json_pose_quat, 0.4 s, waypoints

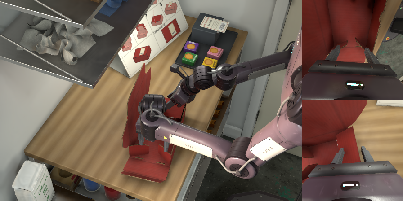R 502 -110 897, 58 2 -82, -7 -100 -7, 55. L 487 93 901, -1 0 -100, -100 -2 1, 78. Base. Camera 206 916 2135, 22 -62 -76, -94 -33 0
{"right": {"position": [0.502, -0.110, 0.897], "rotation": [0.023, -0.952, 0.044, -0.302], "gripper": 0.055}, "left": {"position": [0.487, 0.093, 0.901], "rotation": [0.002, 0.713, -0.701, -0.004], "gripper": 0.078}, "base": [0.000, 0.000, 0.000]}

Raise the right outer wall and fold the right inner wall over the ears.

{"right": {"position": [0.522, -0.114, 0.866], "rotation": [0.002, -0.959, -0.008, -0.284], "gripper": 0.035}, "left": {"position": [0.483, 0.094, 0.894], "rotation": [0.005, 0.711, -0.703, -0.006]}}
